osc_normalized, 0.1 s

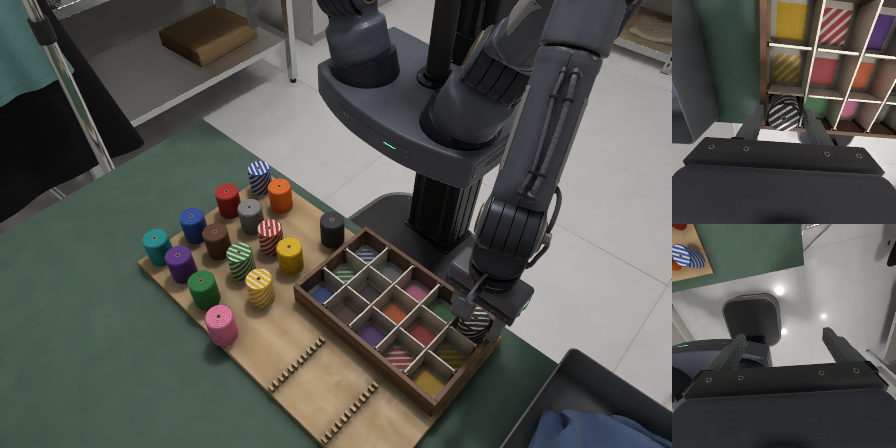R 281 -300 261, 0 0 -100, 0 -100 0, 110. L 378 442 71, 0 0 -100, 8 -100 0, 57. Base. Camera 806 611 780, -43 -49 -76, -75 66 -1

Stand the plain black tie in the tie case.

[0.000, 0.000, 0.000, 0.000, 0.000, 0.000, -1.00, 0.001, -0.001, 0.041, 0.000, 0.000, 0.000, -0.03, 0.000, 0.000, 0.000]
